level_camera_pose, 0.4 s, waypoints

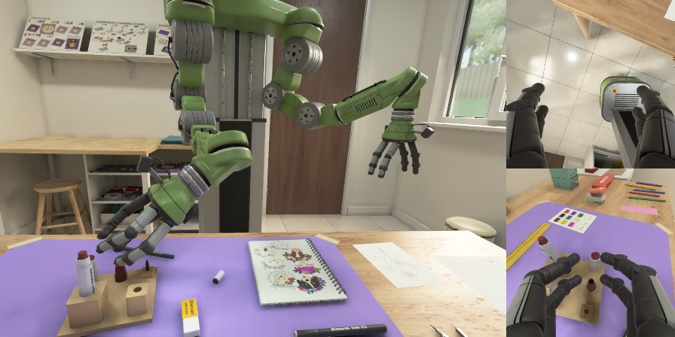R -223 227 379, -72 57 -40, -48 0 88, 28, tips 18 -22 147, 18 22 147, -18 22 146, -18 -22 146. L 437 169 752, 0 100 0, -92 0 -40, 126, tips 18 74 147, 18 -74 147, -18 -74 147, -18 74 147. Base. Camera 301, 1 23 97, 100 -3 0
R444557345428557460452500588028t500500500i500500500m500500500r500500500 L609542438500600500408500460126t500500500i500500500m500500500r500500500 B500500500

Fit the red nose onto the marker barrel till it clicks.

R444564345428557460452500588028
